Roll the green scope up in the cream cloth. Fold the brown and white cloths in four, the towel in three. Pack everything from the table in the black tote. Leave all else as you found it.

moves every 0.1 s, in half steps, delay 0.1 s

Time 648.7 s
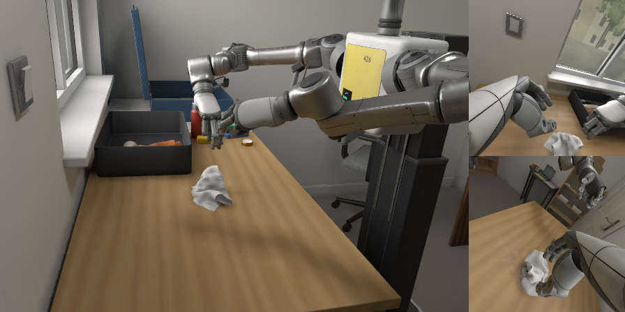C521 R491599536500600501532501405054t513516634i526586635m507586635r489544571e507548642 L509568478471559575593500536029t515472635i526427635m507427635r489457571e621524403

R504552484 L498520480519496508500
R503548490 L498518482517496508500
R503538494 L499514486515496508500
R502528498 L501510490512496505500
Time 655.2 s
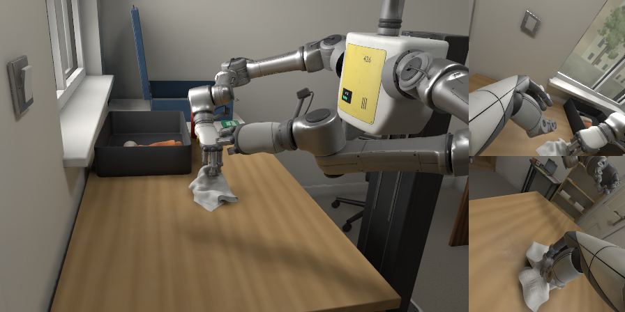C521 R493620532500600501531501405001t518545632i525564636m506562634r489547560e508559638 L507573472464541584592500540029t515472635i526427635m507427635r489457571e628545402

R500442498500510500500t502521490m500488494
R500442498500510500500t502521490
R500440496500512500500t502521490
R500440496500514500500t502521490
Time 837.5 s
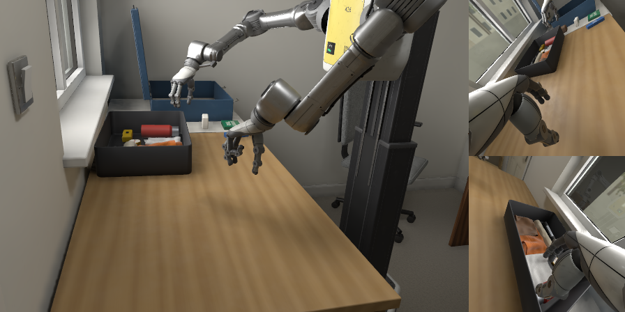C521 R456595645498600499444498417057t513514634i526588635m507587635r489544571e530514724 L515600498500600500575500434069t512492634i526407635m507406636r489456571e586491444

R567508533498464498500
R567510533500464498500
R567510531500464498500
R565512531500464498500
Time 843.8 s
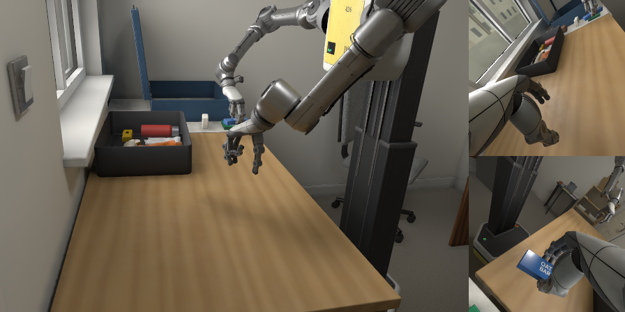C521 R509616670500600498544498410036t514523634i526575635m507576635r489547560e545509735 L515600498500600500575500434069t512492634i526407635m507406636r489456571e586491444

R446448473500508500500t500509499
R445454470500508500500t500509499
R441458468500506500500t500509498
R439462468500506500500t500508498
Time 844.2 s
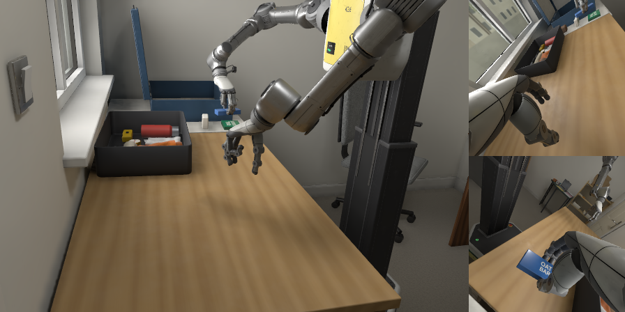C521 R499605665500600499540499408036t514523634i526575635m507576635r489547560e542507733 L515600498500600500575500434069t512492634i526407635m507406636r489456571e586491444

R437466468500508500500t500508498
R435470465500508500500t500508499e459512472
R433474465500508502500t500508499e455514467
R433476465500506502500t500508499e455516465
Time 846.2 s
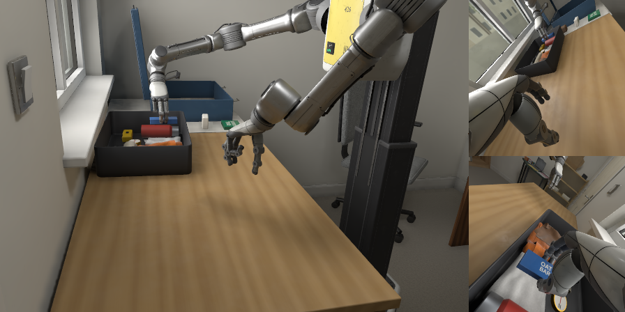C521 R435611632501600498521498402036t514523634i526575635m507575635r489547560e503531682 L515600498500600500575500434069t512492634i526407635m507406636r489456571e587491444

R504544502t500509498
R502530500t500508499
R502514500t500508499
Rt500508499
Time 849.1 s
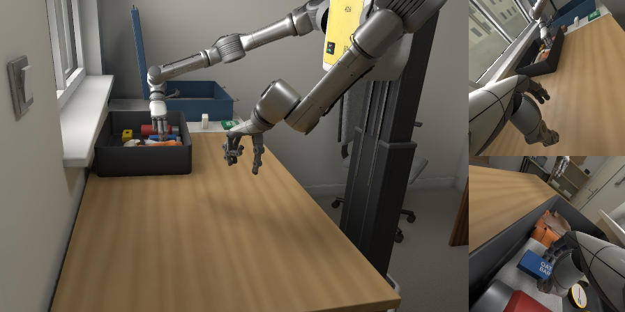C521 R434629633501600498520498402036t514523634i526575635m507575635r489547560e502540666 L515600497500600500575500434069t512492634i526407635m507406636r489456571e587491444

R508502501t499509498
Rt499509498
hold
hold
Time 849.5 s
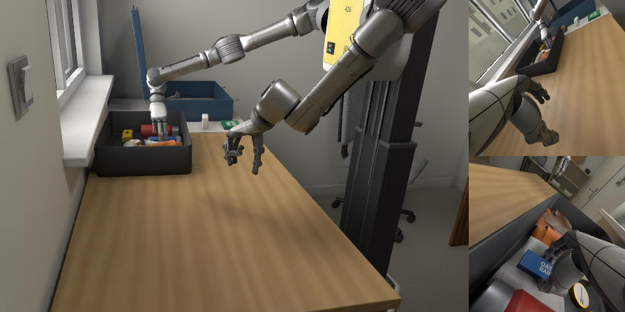C521 R434631633501600498520498402036t514523634i526575635m507576635r489547560e502541663 L515600497500600500575500434069t512492634i526407635m507406636r489456571e587491444

hold
R506496501
R508496501
R510494501
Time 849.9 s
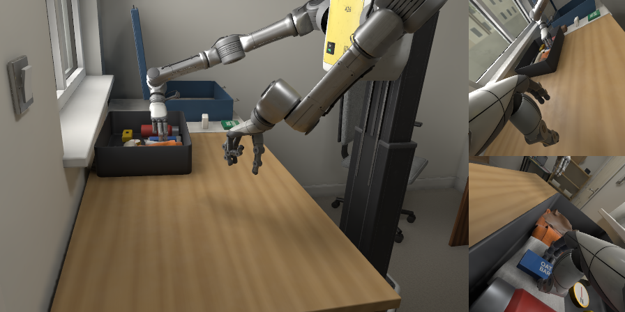C521 R434631633501600498520498402036t514523634i526575635m507576635r489547560e502541662 L515600497500600500575500434069t512492634i526407635m507406636r489456571e587491444

hold
hold
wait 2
Rt501509499i499495499m499495499
Rt500507499i499497499m499497499r500499502
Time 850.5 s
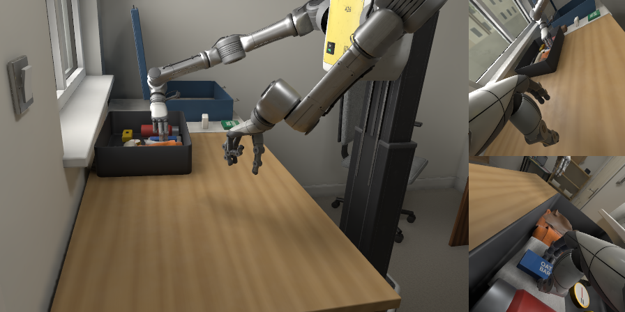C521 R434631633501600498520498402036t514523634i526575635m507576635r489547560e502541665 L515600497500600500575500434069t512492634i526407635m507406636r489456571e587491444

Rt500503500i500501500m499500500r500498506
Rt500500501i500503500m500503500r500498507
Rt500501500r500499506
Rt500497500i500505500m500505500r500499506
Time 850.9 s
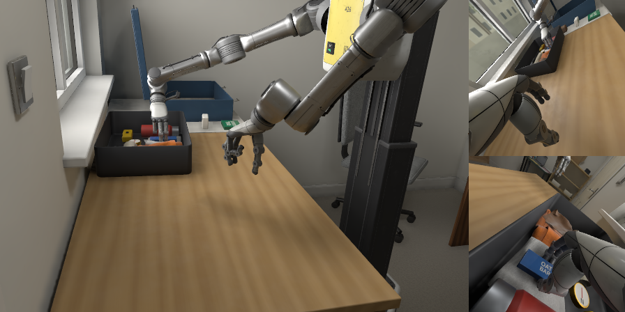C521 R434631633501600498520498402038t514523634i525577635m506577635r489545566e502541665 L515600498500600500575500434069t512492634i526407635m507406636r489456571e587491444

R506494501i500503500m500503500
hold
hold
Rt500498500i500502500m500502500
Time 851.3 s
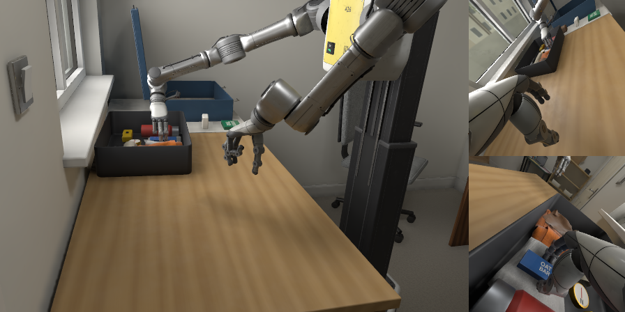C521 R434631633501600498520498402046t513520634i525581635m507582635r489544571e502541665 L515600497500600500575500434069t512492634i526407635m507406636r489456571e587491444

hold
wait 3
R504476500500500502500
R506456501t500499500i500501500m500501500
R506438503e504468559
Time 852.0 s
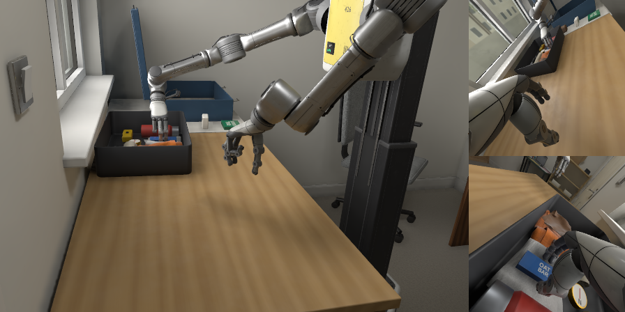C521 R434628633500600498520499402049t513518634i525583635m507583635r489544571e503540668 L515600497500600500575500434069t512492634i526407635m507406636r489456571e587491444

R508430503500502500500i500501500m500501500e499460552
R510420501t499497500i500504500m500503500
R512416499498504500500t500499500i500501500m500501500
R514416499498506500500t499496500i500504500m500504500
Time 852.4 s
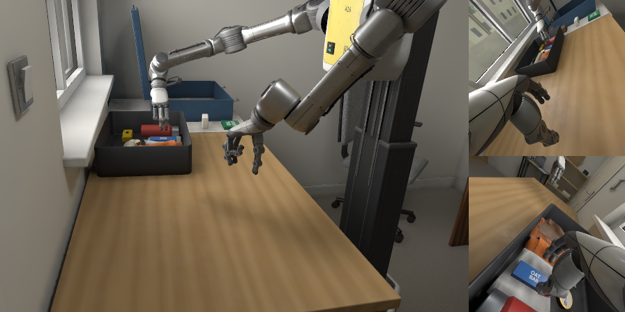C521 R435614633499600499519499402053t513516634i525586635m507586636r489544571e504533682 L515600498500600500575500434069t512492634i526407635m507406636r489456571e587491444

R518418500498508500500t500499500i500501500m500501500
R522418500500508500500t499496500i500504500m500504500e508450545
R524420502500510498500t500499500i500501500m500501500
R524430502498510498500t499496500i500504500m500504500
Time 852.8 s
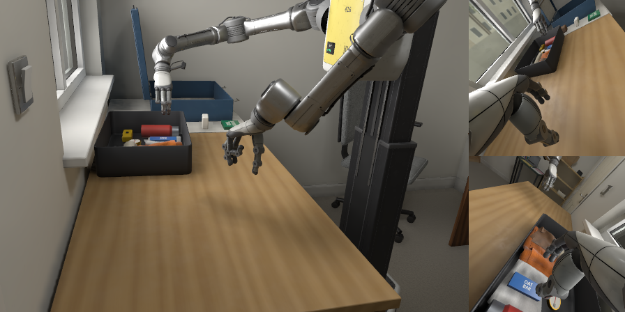C521 R439597633499600499513499401059t512514634i526589635m507589635r489544571e507523695 L515600498500600500575500434069t512492634i526407635m507406636r489456571e587491444

R524442502498510500500t500499500i500501500m500501500
R520456502498508500500t499496500i500504500m500504500
R514468501
R508484501500502498500
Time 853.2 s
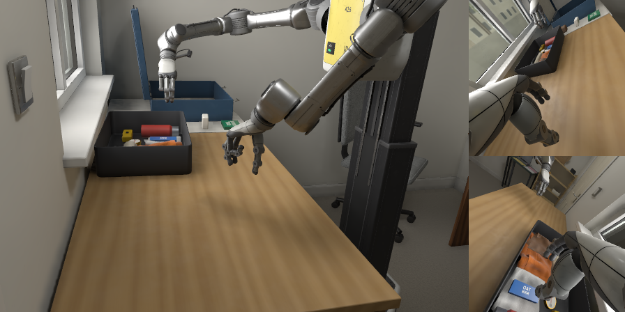C521 R443586633499600498507498400065t512510634i526592635m507592635r489544571e510515703 L515600498500600500575500434069t512492634i526407635m507406636r489456571e587491444

Rm500501500
hold
hold
hold
hold
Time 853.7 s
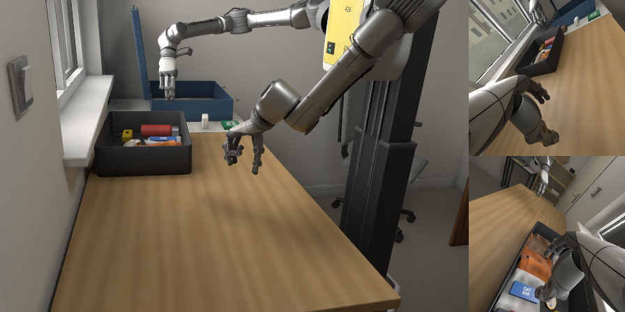C521 R443585633500600499506499400068t512509634i526593635m507593635r489544571e510514704 L515600498500600500575500434069t512492634i526407635m507406636r489456571e587491444

R502498502
R498500502
hold
hold
hold
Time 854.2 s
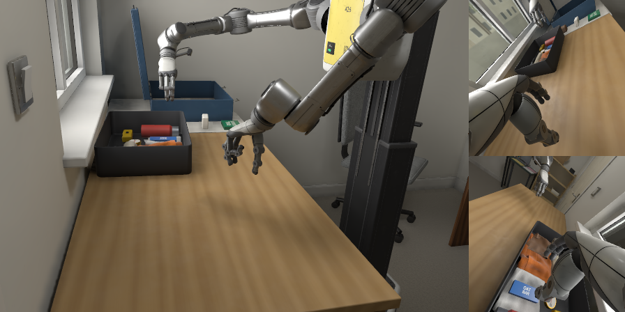C521 R443585633500600499506499400068t512509634i526593635m507593635r489544571e510514704 L515600498500600500575500434069t512492634i526407635m507406636r489456571e587491444

R512496505500508502500t500498500i500502500m500502500
R523496512500516502500t500497500
R534496520500524500500t499496499i500503500m500503500
R538494522498528500500
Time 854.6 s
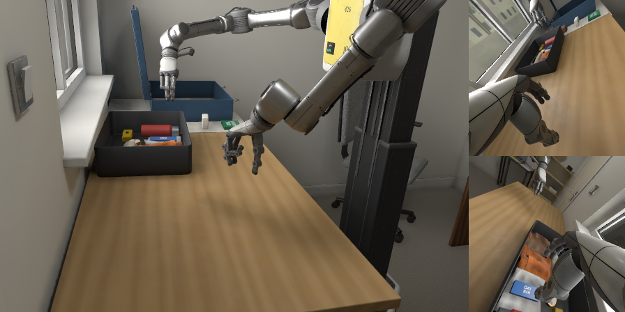C521 R445585635499600499499499400072t511507634i526595635m507595635r489544571e514512710 L515600498500600500575500434069t512492634i526407635m507406636r489456571e587491444

R542494522498532500500t500497500i500504500m500504500e539472548
R544496524498534500500t500499500i500501500m500501500e538468544
R544496524500534500500t499497500i500504500m500504500
R544496524500534500500t500499500i500501500m500502500
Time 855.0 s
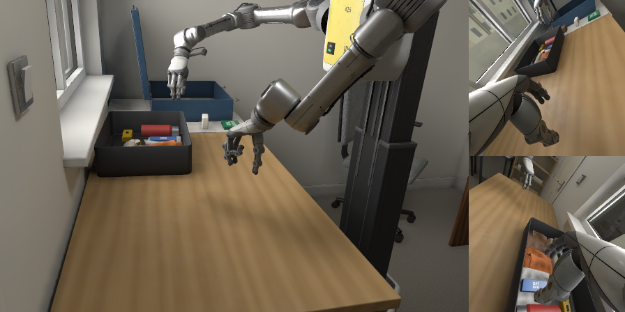C521 R452584639499600498479498402078t511504634i526598635m507598635r489544571e521507718 L515600498500600500575500434069t512492634i526407635m507406636r489456571e587491444

R546498525498534500500t499496500i500504500m500505500
R546500525498534500500t500498500i500501500m500501500
R546498523498534500500t499497500i500503500m500503500
R546500523500534500500
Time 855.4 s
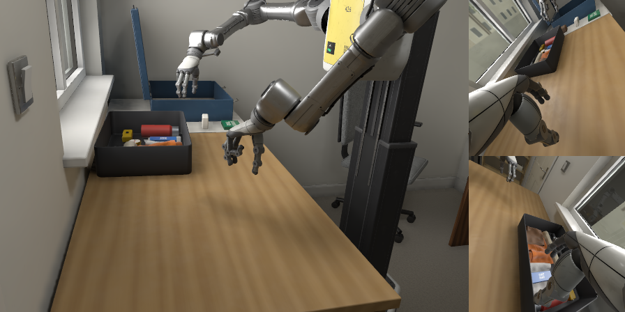C521 R461584644499600498456498410085t510500634i526601635m507602636r489544571e530502726 L515600498500600500575500434069t512492634i526407635m507406636r489456571e586491444

R544500523500534500500
R544502523500534500500
R544502523498534500500
R544502524498534500500
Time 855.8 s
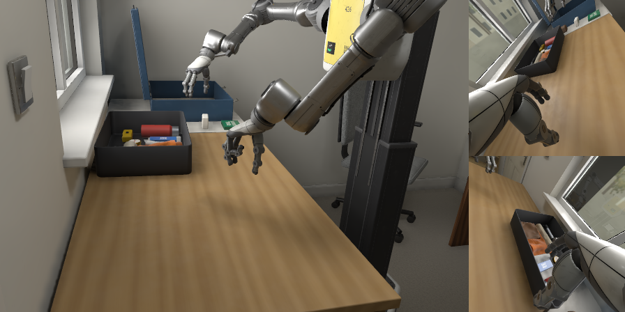C521 R470584649498600499435498424089t510498634i526603635m507604636r489544571e540502732 L515600498500600500575500434069t512492634i526407635m507406636r489456571e586491444

R542502522500534500500
R542502522500534500500
R538502520500530500500
R532502517500526500500
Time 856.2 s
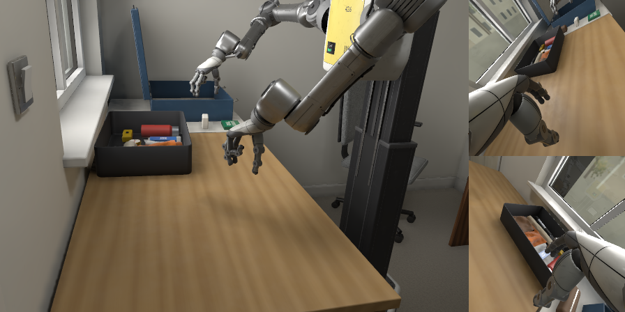C521 R478584653498600499419498442089t510498634i526603635m507604636r489544571e548504737 L515600498500600500575500434069t512492634i526407635m507406636r489456571e586491444

R525502513500520500500
R517500508500514500500
R510500505
hold
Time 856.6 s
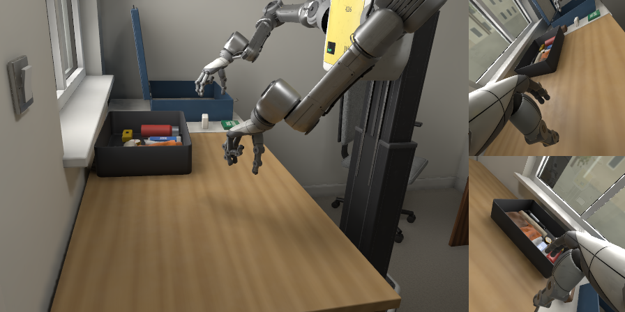C521 R484585656498600499411497455089t510498634i526603635m507604636r489544571e552504739 L515600498500600500575500434069t512492634i526407635m507406636r489456571e586491444

hold
hold
hold
hold
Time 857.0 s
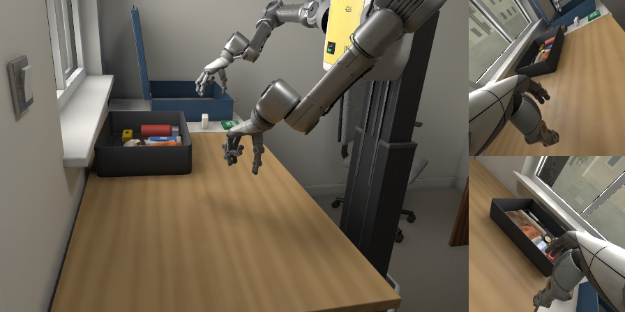C521 R484585656498600499410498455089t510498634i526603635m507604636r489544572e553504739 L515600498500600500575500434069t512492634i526407635m507406636r489456571e586491444

hold
hold
hold
hold
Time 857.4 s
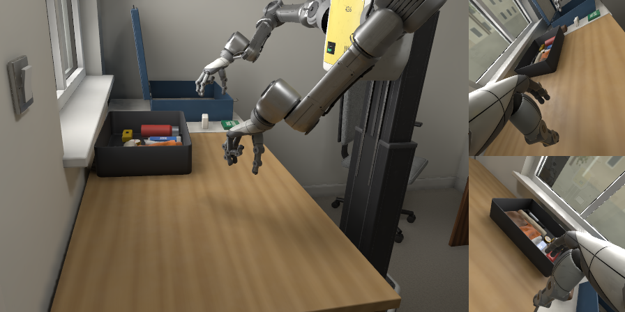C521 R484585656498600499411498455089t510498634i526603635m507604636r489544572e553504739 L515600498500600500575500434069t512492634i526407635m507406636r489456571e586491444

done
